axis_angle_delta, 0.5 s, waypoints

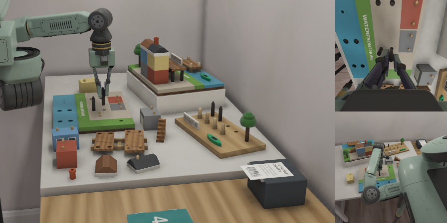R 484 249 95, 0 0 -100, 100 0 0, 11. Base. Camera 337 -1395 645, 21 91 -36, 98 -22 2

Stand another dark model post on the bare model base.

position: 0.0 0.0 -0.7; gripper: 0.7
base: 0.0 0.0 0.0
